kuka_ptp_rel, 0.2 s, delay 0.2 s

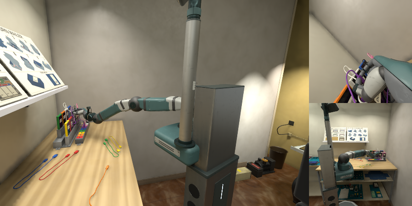R joints -30 86 34 -35 86, 816 484 184, 39 92 3, 92 -39 11, 1, tips 20 36 106, 18 58 108, 6 45 62. Torso joints 650. Base. Camera -462 631 501, 79 -58 -20, -59 -81 3

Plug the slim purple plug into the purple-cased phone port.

PTP_REL {A1 -0.01, A2 0.88, A3 -1.18, A4 0.32, A5 0.00}
GRIP(0.0)
